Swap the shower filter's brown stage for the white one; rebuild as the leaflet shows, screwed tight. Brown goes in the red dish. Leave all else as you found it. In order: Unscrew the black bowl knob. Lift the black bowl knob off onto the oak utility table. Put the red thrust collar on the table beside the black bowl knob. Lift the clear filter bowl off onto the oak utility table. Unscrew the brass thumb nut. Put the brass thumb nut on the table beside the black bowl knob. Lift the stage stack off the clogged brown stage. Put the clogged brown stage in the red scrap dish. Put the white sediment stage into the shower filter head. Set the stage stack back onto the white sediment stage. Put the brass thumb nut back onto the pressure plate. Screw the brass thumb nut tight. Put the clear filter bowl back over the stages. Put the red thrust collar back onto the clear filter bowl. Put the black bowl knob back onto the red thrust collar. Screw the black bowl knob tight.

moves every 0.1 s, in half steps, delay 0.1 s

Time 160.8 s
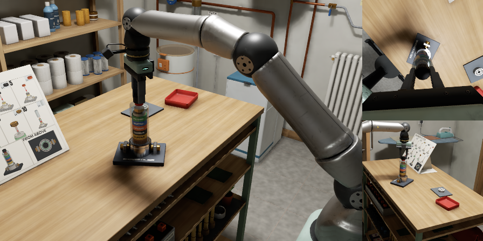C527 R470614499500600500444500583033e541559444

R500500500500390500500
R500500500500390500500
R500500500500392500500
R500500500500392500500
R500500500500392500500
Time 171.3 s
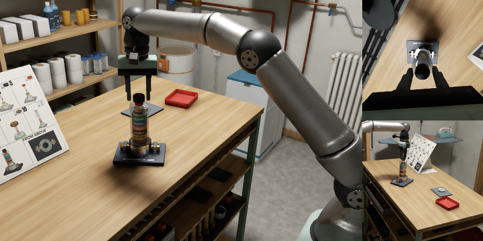C527 R470613499500600500400500501046e544559447

R500500500500608500500
R500498500500608502500
R500500500502610500500
R500500500500610500500
R500500500500604500500
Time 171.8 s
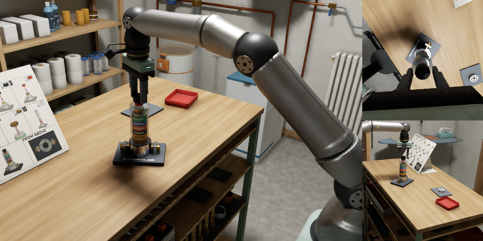C527 R470613499500600500451500587046e541560443

R502500500500584500500
R500500500500556500460
R500500500500510500460
R500500500500464500463
R500500500500424500500
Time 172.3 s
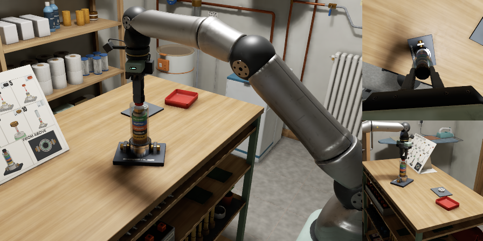C527 R470613499500600500510500600032e539560441

R500500500500400500500
R500500500500392500500
R500500500500392500500
R500500500500392500500
R500500500500390500500
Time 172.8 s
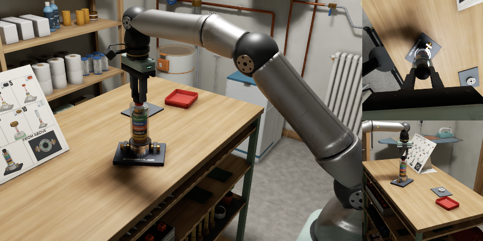C527 R470613499500600500429500570032e542559444

R500500500500390500500
R500500500500392500500
R500500500500392500500
R500500500500390500500
R500500500500390500500
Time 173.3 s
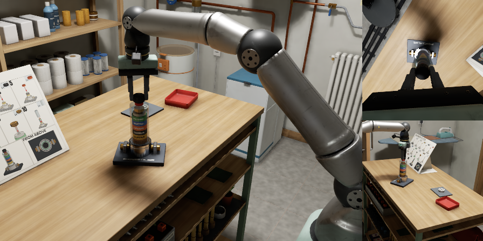C527 R470613499500600500404500473032e545559448

R500500500500392500500
R500500500500392500500
R500500500500392500500
R500500500500390500500
R500500500500390500500
